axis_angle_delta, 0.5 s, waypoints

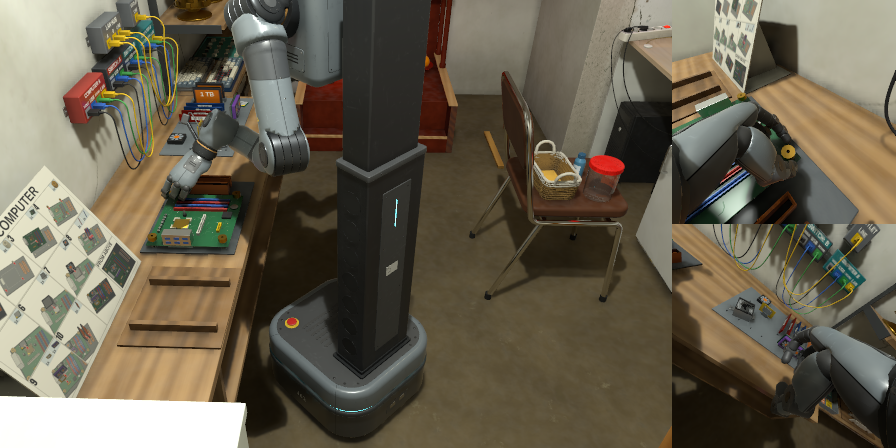R 449 -149 154, 0 0 -100, 73 69 0, 16, tips 17 24 108, 26 69 109, 6 44 75, -13 40 66. L 290 366 44, 48 13 -87, 42 -90 10, 15, tips 17 -24 123, 26 -69 125, 6 -43 73, -13 -40 65. Base. Camera -920 917 872, 58 -55 -60, -69 -73 0

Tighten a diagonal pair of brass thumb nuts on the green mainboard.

right position: 0.0 0.0 0.0; rotation: -0.11 -0.97 -0.22 0.1; gripper: 1.6; thumb: 0.0 0.0 -0.1; index: 0.0 0.0 0.0; middle: 0.0 0.0 -0.1; ring: 0.0 0.0 0.0
left position: 0.0 0.0 11.1; gripper: 1.6; thumb: 0.0 0.0 0.0; index: 0.0 0.0 0.0; middle: 0.0 0.0 0.2; ring: 0.0 0.0 0.1
base: 0.0 0.0 0.0
